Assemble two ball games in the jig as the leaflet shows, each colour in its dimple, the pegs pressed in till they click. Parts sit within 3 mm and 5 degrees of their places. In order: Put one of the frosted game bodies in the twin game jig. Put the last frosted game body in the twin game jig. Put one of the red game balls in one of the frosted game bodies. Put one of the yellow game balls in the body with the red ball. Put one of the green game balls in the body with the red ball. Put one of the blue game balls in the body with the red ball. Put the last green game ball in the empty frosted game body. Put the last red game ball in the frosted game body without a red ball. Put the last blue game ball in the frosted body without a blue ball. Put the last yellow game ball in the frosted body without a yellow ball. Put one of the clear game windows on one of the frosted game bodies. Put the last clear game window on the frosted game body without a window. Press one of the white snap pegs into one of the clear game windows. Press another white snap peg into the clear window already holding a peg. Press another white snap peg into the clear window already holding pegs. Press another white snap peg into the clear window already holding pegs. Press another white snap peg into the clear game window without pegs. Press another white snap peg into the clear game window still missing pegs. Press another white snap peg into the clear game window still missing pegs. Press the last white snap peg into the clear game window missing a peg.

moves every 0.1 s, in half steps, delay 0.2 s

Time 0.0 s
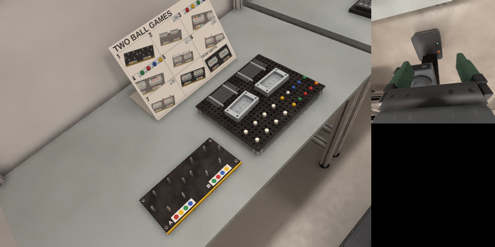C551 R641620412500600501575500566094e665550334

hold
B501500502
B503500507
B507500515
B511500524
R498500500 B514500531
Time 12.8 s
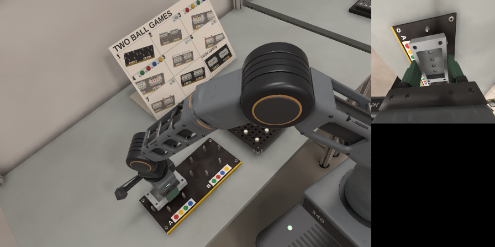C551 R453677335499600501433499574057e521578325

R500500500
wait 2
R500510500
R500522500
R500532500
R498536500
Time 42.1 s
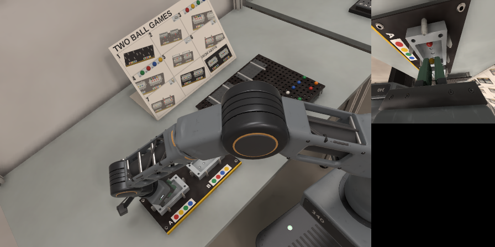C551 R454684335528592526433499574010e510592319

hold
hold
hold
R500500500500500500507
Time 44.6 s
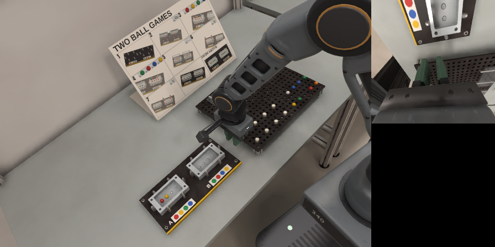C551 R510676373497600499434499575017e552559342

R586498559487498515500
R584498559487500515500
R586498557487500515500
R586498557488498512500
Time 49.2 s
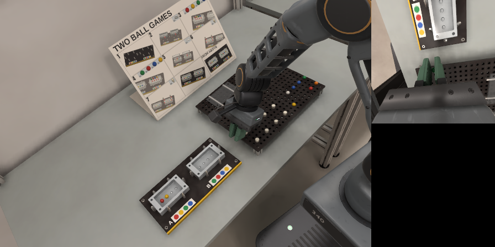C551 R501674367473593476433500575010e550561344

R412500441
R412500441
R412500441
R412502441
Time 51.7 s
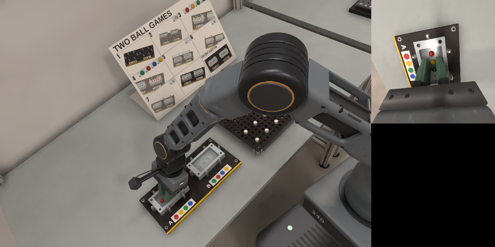C551 R452687334472593475433500574017e521579332

R500466500
R512450512
R535446531
R556458548
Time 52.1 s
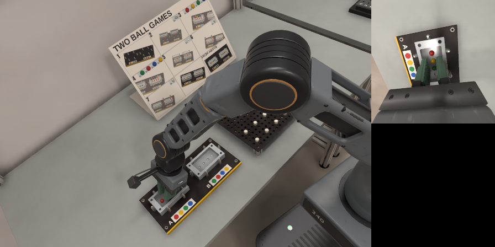C551 R453682334472593475433500574017e524575331

R570476557
R578492563
R581498567
R581500567
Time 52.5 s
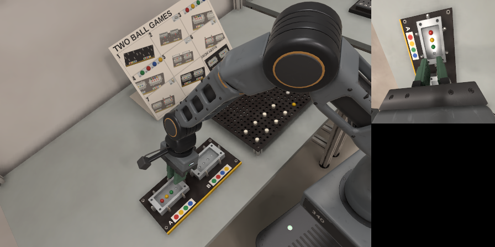C551 R465675345472593475433500574017e534567336

R581502567
R580502565
R580500565
R583500567
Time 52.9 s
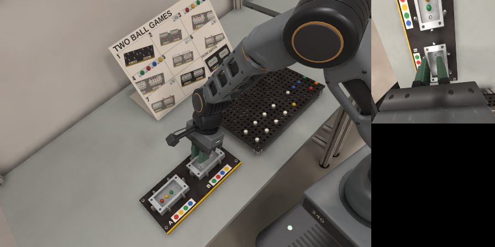C551 R483675359472593475433500574017e543564342

R581500567
R581502567
R581502567
R581502567
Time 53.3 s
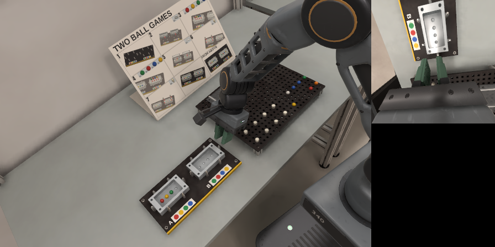C551 R500674373472593475433500574017e551562348

R581500567
R581502567
R581502567500502500500
R581502567
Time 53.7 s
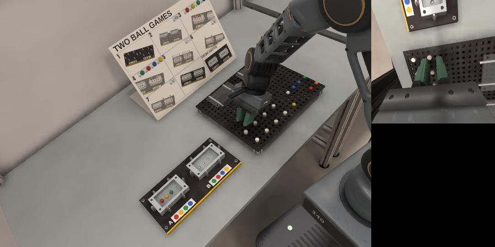C551 R518674387472593475433500574017e559563355

R581502567
R581500567
R581502567
R579502567
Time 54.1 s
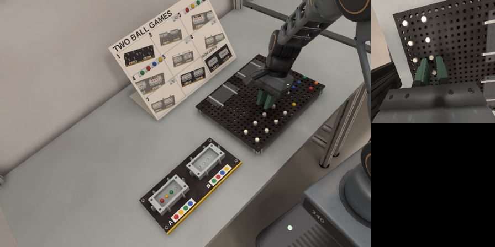C551 R535675401472593475434499575017e567565362

R574506563
R562512552
R541520535
R521518517
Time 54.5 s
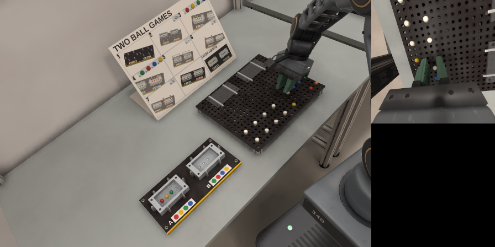C551 R552675415472593476434500575017e574570369

R506510508
hold
hold
R500500498
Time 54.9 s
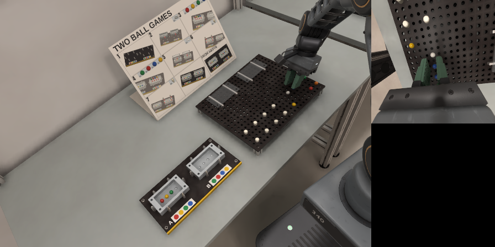C551 R556678419472593476434500575017e575572372

R500506498
R500514500
R500522500
R500522500
R500518500
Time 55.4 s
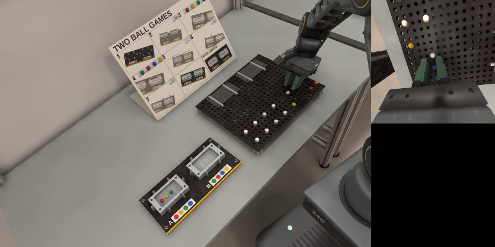C551 R556680418472593476434500575017e575574373

hold
hold
hold
R500500500500500500491
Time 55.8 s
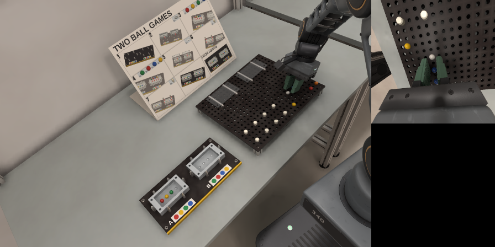C551 R556683419472593476434500575017e575575374

hold
hold
hold
hold
hold
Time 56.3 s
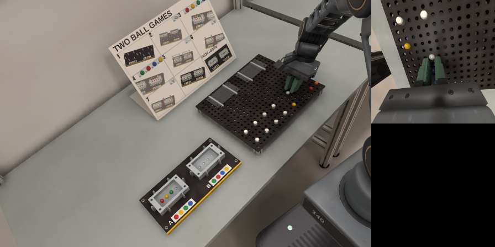C551 R556683419472593476434500575010e575575374

R498488498500500500497
R494468494
R477458481
R450462460
R430474445
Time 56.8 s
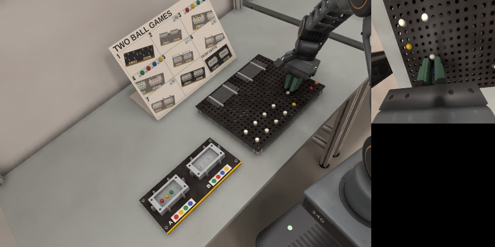C551 R555679418472593476434500575010e574571370

R422486437
R419496433
R419500433
R419500433
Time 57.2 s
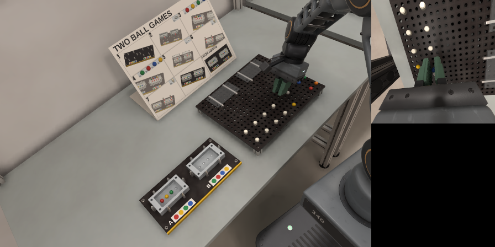C551 R540674406472593476434500575010e567565362

R417498433
R417498433
R417500433500498500500
R419500433
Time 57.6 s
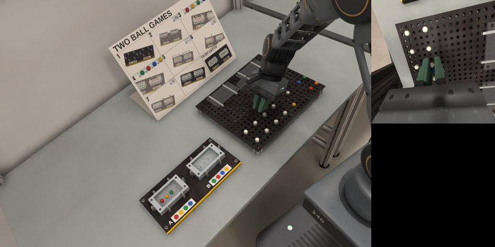C551 R522674391472593476434500575010e559563355

R417500433
R417500433
R417500433
R418500435
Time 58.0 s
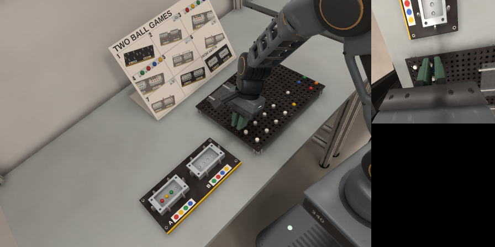C551 R504674376473593476433500574010e551562348

R418500435
R417500433
R417500433
R417500433
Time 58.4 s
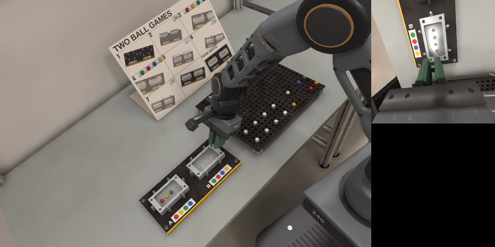C551 R487675362473593475433500574010e543564342

R418500435
R416504435
R418510435
R430526445
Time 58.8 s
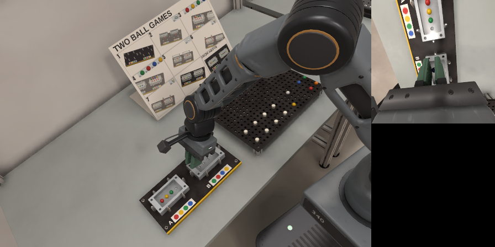C551 R469675348473593475433500574010e534568336

R453548462
R473554481
R490544494
R498528500
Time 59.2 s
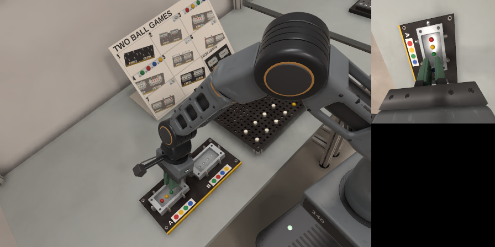C551 R456682337473593475433500574010e524575333

hold
hold
R500500502
hold
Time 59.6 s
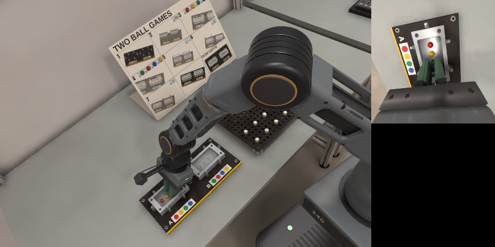C551 R456687337472593475433500574010e523577333

hold
R500500500500500500507
hold
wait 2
R500496500
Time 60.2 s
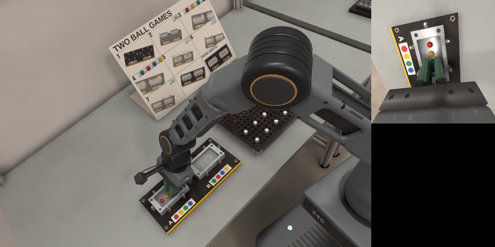C551 R456687337472593475433500574017e523577333

R500476500
R504456504
R529454525504500498500
R558466550506500494500
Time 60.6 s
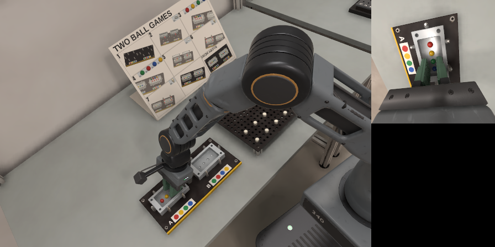C551 R456683337472593475433500574017e525575333

R574482563508500492500
R581492567508500490500
R583496567510500488500
R585498569510500488500
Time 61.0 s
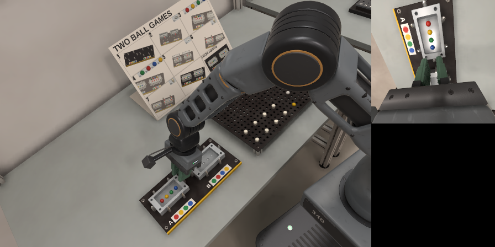C551 R468677348476595480433499574017e534568336

R585500569512500488500
R585500571512500488500
R583498571512500488500
R583498569513500485500
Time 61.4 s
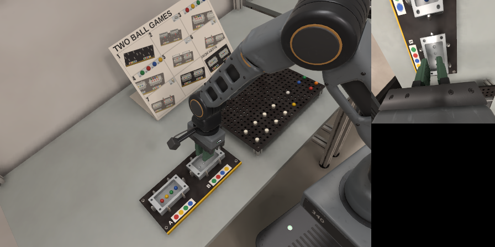C551 R486677362484598487433499574017e542564341

R583498569513500485500
R583498569513500485500
R583498569513500485500
R583500569513500483500
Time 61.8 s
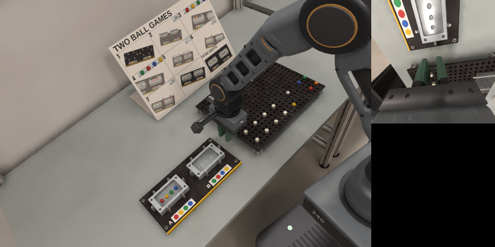C551 R504676377494600495433499574017e549562345

R585500571513500483500
R585498571513500485500
R583498569513500485500
R583498569513500485500
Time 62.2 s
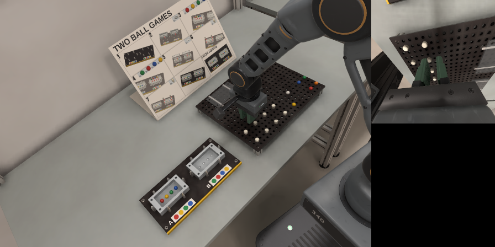C551 R522676392504600505433499574017e555561349

R581498569513500485500
R583498571513500485500
R583500569512500488500
R583500569512500488500
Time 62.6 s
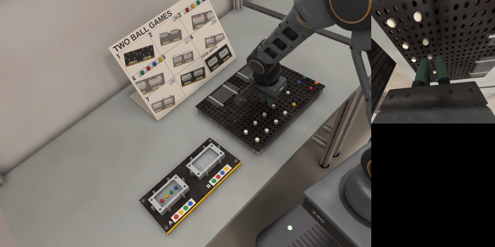C551 R540675407514598514433499574017e560562354

R583498571512500488500
R581500569510500490500
R579502567510500490500
R572506561510500492500
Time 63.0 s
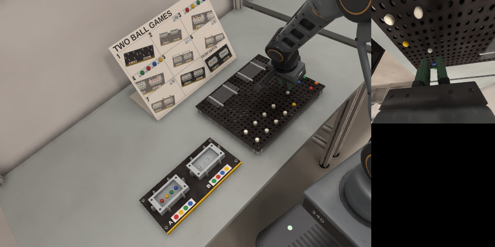C551 R557675421522595521433499574017e566564360

R554514546506500494500
R533520529504500496500
R515514513
R504506504
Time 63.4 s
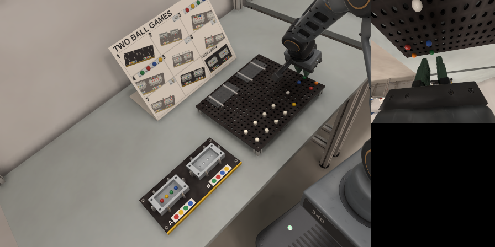C551 R571677433527593526433499575017e570568366

hold
hold
R500510500
R500520500
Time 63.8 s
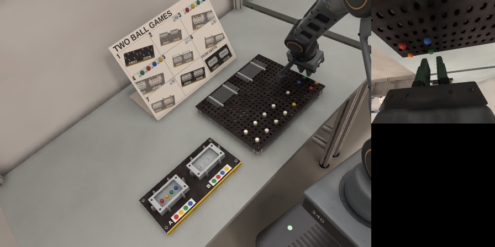C551 R572678434528592527433499574017e570569366

R500524500
R500520500
R500512500
hold
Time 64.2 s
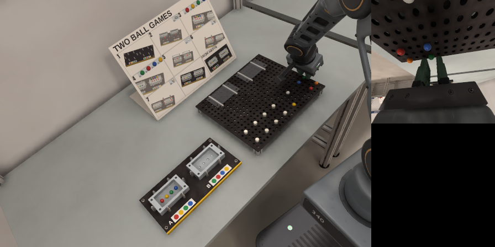C551 R572682434528592527433499574017e569571369

hold
hold
R500500500500500500491
hold
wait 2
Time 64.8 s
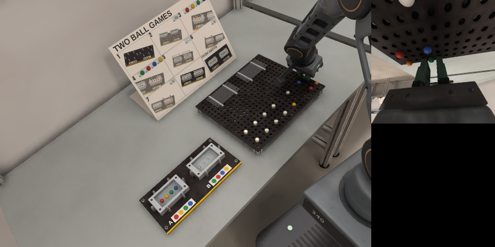C551 R572683434528592527433499574016e569571369

hold
hold
R498488498500500500497
R494468494
R475458479
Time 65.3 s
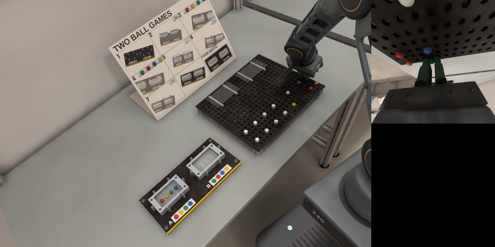C551 R572682434528592527433499574010e569571369

R448462458
R428476443
R420488435
R417496433
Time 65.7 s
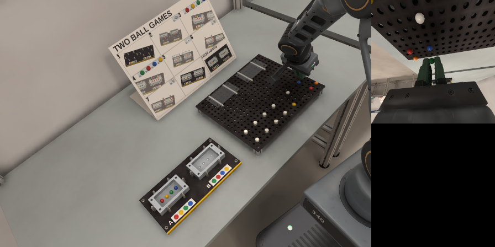C551 R562675426528592527433498574010e566565361

R417500431
R417502431
R417502431
R417502431
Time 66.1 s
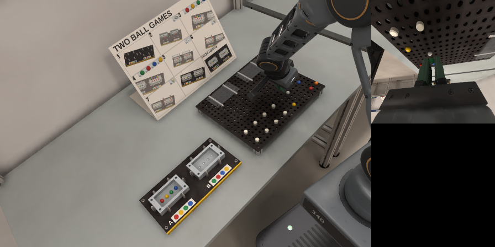C551 R544674411528592527433498574010e558562353

R415500431
R415500431498500500500
R415502433
R415502433
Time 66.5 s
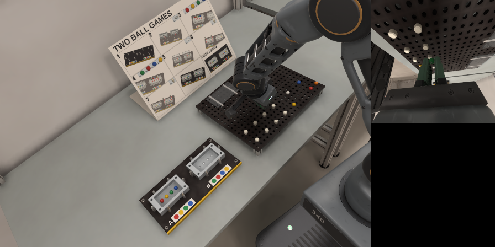C551 R526674396528592527433498574010e550562346

R415502431
R415502431
R415502431
R417502433
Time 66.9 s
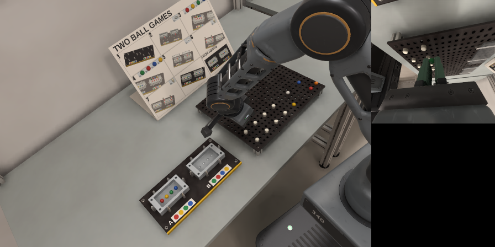C551 R508674382528592527433499574010e541564340

R415502431
R415506431
R415510433
R430526443
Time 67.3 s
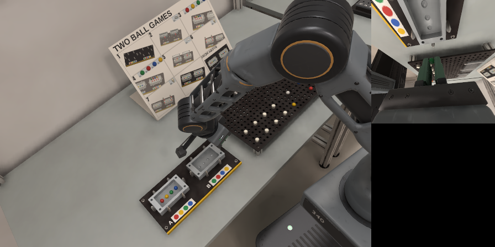C551 R490675367528592526433499574010e532569334

R450548460
R473556479
R490548492
R498530498
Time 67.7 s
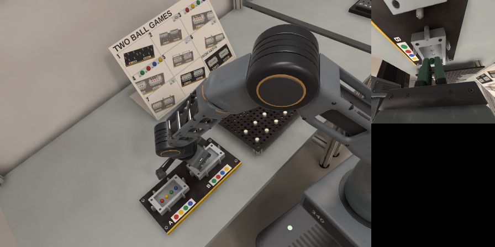C551 R479683358528592526433499574010e522577331

R500512500
hold
hold
hold
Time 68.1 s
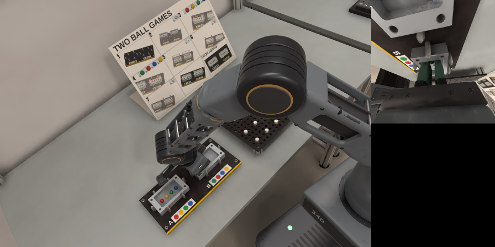C551 R479687358527593526433499574010e520579331

R500500500500500500507
hold
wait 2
R500496500
R500476500
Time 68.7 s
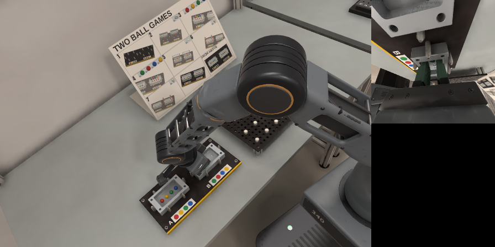C551 R479687358527593526433499574017e521579331

R504456504
R527448519
R553452536
R574468549
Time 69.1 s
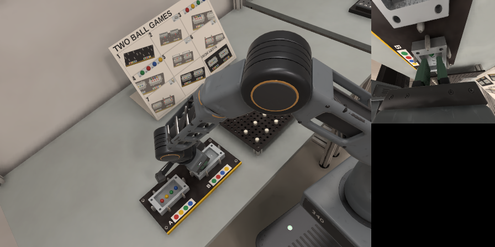C551 R479681358527593526433499574017e525574331

R584484555
R588496557
R588498559
R588500559
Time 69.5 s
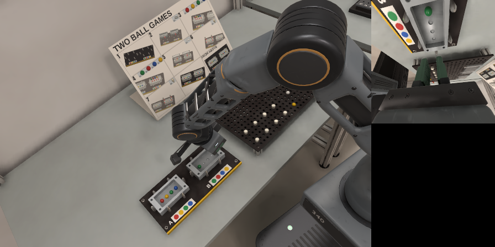C551 R496675369527593526433499574017e536566335

R590500559
R590498557
R588498557
R588500559
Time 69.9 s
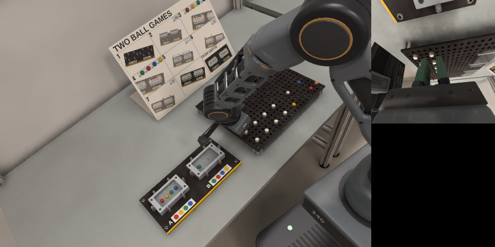C551 R515675382527593526433499574017e546562341

R588500559
R588498559
R588500559
R586500561
